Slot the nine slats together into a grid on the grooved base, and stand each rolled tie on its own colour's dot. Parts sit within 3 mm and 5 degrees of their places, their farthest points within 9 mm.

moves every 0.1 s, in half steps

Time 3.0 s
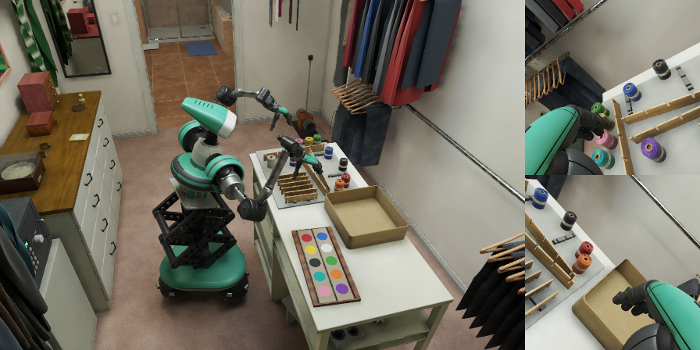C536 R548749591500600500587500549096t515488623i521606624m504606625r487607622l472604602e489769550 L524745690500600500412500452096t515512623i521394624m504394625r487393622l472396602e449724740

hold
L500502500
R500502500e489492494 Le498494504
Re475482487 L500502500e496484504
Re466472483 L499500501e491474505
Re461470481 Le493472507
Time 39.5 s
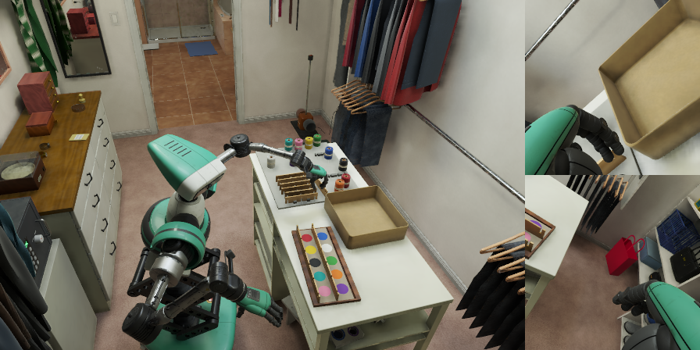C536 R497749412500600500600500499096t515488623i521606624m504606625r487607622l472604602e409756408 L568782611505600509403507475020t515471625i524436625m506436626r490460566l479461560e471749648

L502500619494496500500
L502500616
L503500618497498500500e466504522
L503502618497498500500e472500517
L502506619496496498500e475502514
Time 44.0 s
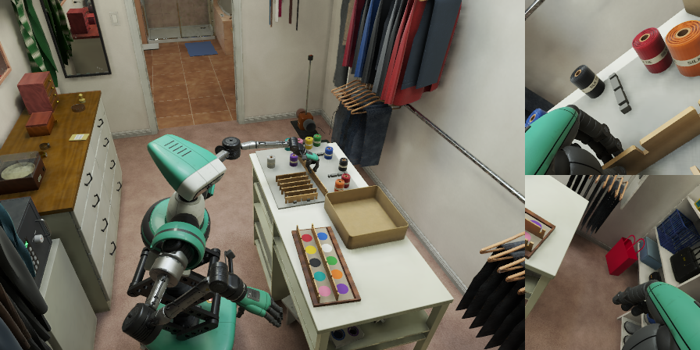C536 R497749412500600500600500499096t515488623i521606624m504606625r487607622l472604602e409756408 L569806673505600501405505469001t515461625i524445625m506446626r490460565l479461558e459758656

L500490500t502484494i498507497r500500497l501500497
L500474500r500500497l501499498
L500448500l501499498e500480500
L499422499r500500497l500500498
L499402490500502500500
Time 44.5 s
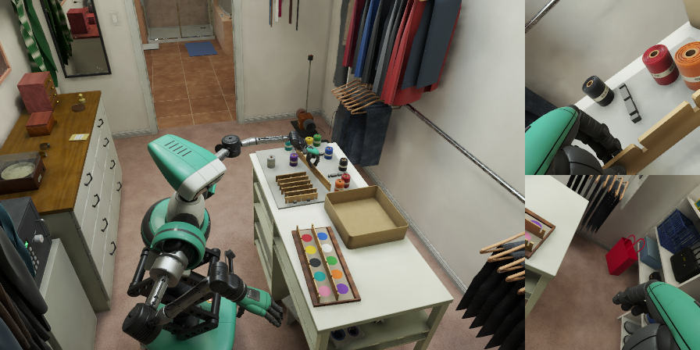C536 R497749412500600500600500499096t515488623i521606624m504606625r487607622l472604602e409756408 L569794673505600501405506469000t515461625i523445625m507446626r490460561l479460554e459755656

L503396476r500499497l500500498
L505404452500502500500
L507426427500502500500
L509454406r500499498l500499498
L512478393500504500500e518486490
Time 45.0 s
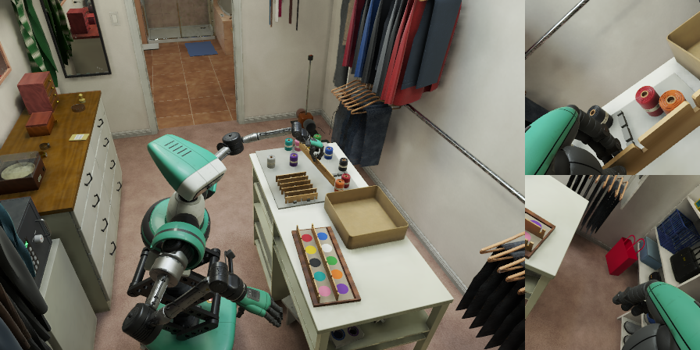C536 R497749412500600500600500499096t515488623i521606624m504606625r487607622l472604602e409756408 L571776656506600501405506471000t515461625i523445625m507446626r490459557l478459552e462750654

L510492389e516490488
L509500387499504501500t501484494r500499499l500499499e524492484
L509500387e528492480
L509502387500504500500e531494478
L511498386500504500500e533492473
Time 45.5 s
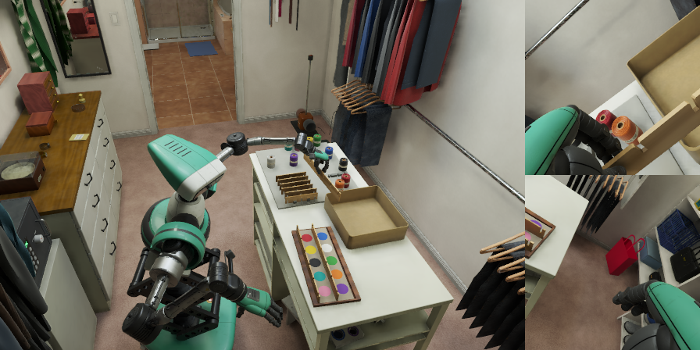C536 R497749412500600500600500499096t515488623i521606624m504606625r487607622l472604602e409756408 L574775627506600501404506474000t515461625i523445625m507446626r490458556l478458551e468747650

L511498386500504500500e536488468
L509498387500504500500t500485495m499510495r499499500
L510500389500504500500
L510502389
L512500387500504500500
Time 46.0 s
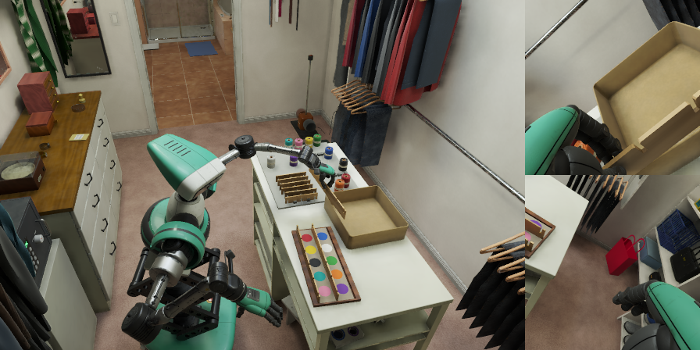C536 R497749412500600500600500499096t515488623i521606624m504606625r487607622l472604602e409755408 L576776597505600501403505477000t515461625i523445625m507447626r490457556l478458551e478745639

L509498387500504500500e543486443
L509496387500504500500e542486439
L510496389500504500500e539488433
L510500389500504500500e536494430
L509496387499504499500i499506498e534492424
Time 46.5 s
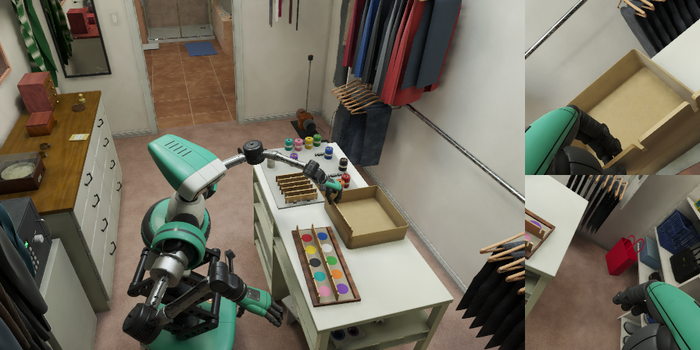C536 R497749412500600500600500499096t515488623i521606624m504606625r487607622l472604602e409756408 L579775568505600501402505480000t515461625i523445625m507447626r489457556l478458551e489742623

L508502389e531496418
L510502389499504499500e527494414
L510508389e524498406
L509518390500504500500e520504402
L509528393
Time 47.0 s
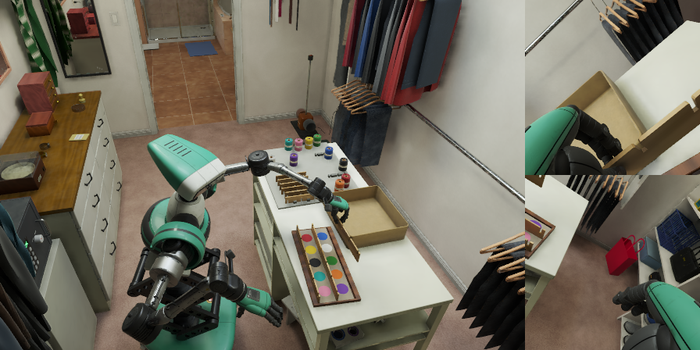C536 R497749412500600500600500499096t515488623i521606624m504606625r487607622l472604602e409756408 L582778539505600501402505483000t515461625i523445625m507447626r489457556l478458551e496742599

L508548401
L508562413500502497500
L506574435
L504578459499502499500
L503570479499502499500
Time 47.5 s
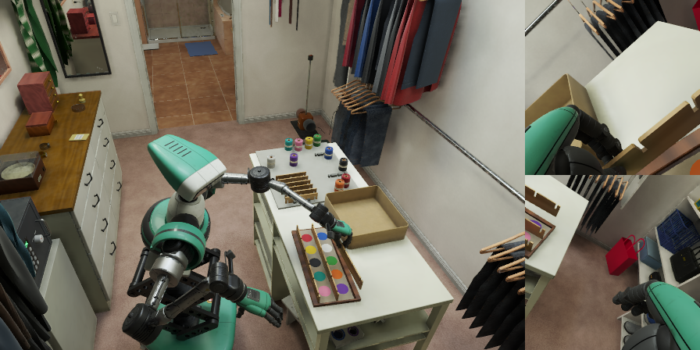C536 R497749412500600500600500499096t515488623i521606624m504606625r487607622l472604602e409756408 L583796522505600501401505484000t515461625i523445625m507447626r489457556l478458551e497750580

L502552493
L499532499
L499512501
hold
hold
hold
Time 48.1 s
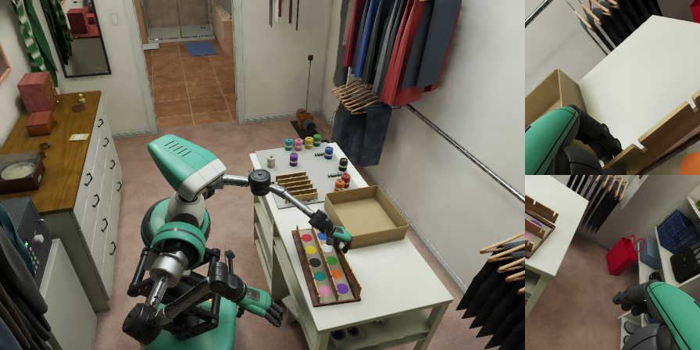C536 R497749412500600500600500499096t515488623i521606624m504606625r487607622l472604602e409756408 L584802521506600500401506485000t515461625i523445625m507447626r489457556l478458551e497754580

Lt500485495m499511494
hold
L499498501
hold
hold
hold
